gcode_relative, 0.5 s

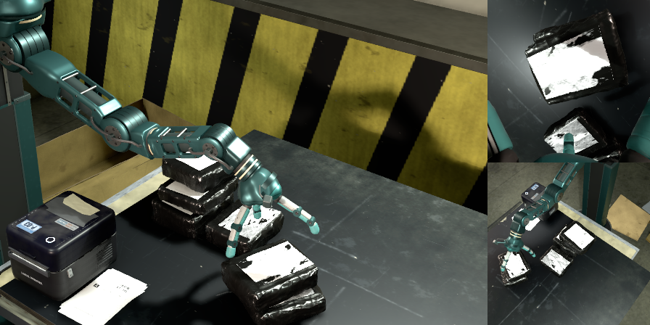R 790 62 983, 30 -2 -95, -91 -31 -28, 148, tips 0 -109 135, 94 54 137, -94 54 138. Camera 1447 -1010 1909, -49 71 -51, 81 58 4

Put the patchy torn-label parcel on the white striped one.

G91 G1 X-44.0 Y77.3 Z-12.1 A-10.7 B-4.7 C16.5 S147.8
